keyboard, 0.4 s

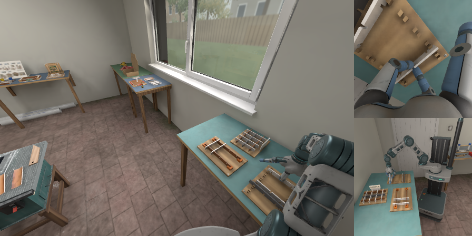R 594 677 384, 0 100 0, 83 0 55, 3, tips 0 -11 158, 124 0 138, 0 11 158, -124 0 138. Base. Camera 713, 0 57 82, 100 0 0

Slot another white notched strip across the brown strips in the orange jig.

> a7 r23 w4 x2 thumb 0 17 -11 index -6 0 6 middle 0 -26 -19 ring 5 0 5
